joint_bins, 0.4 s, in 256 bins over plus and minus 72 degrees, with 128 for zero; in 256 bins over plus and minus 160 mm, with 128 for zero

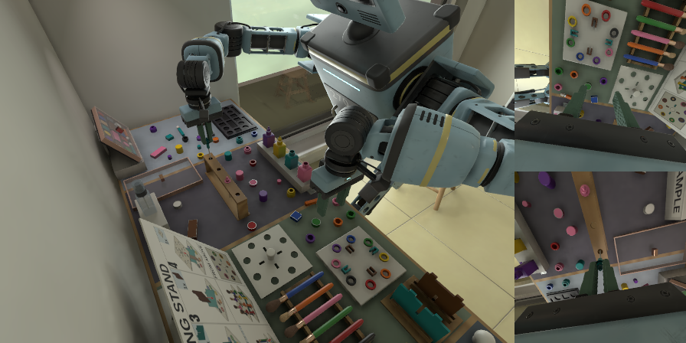R joints 129 21 -94 78 98 -91 -38, 584 -100 161, 0 0 -100, 100 9 0, 11. L joints 151 66 -112 126 -78 88 -27, 410 303 172, 0 0 -100, 100 10 0, 48. Torso joints 347. Base. Camera 728 602 666, -30 -67 -68, -90 43 -3

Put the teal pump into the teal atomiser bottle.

138 130 132 147 137 123 146 18 128 128 128 128 128 128 128 112 127 128 128 128
